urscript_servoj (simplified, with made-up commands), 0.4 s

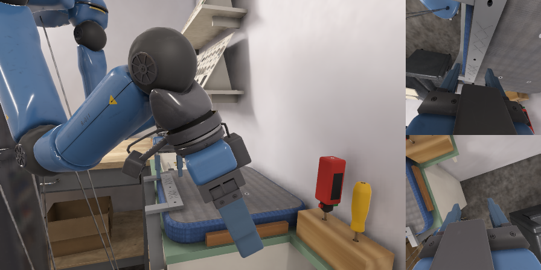R joints 34 21 102 16 -102 -34, 549 -459 200, 42 4 -91, 10 -99 0, 64. L joints -27 -1 114 17 -98 135, 404 -18 112, 9 -37 -93, 97 24 0, 60. Torso joints 804. Base. Camera 491 -733 368, 3 98 -17, 100 -3 1
right: servoj([0.5941, 0.3648, 1.7729, 0.2828, -1.7850, -0.5885])
right: rq_move(81)
left: servoj([-0.4648, -0.0099, 1.9952, 0.2936, -1.7180, 2.3605])
left: rq_move(93)
set_torso([0.804])
set_base([0.000, 0.000, 0.0000])

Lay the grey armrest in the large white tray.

right: servoj([0.5940, 0.3624, 1.7793, 0.2828, -1.7877, -0.5876])
left: servoj([-0.4678, 0.0043, 1.9811, 0.2942, -1.7173, 2.3582])
set_base([-0.003, 0.001, 0.0041])
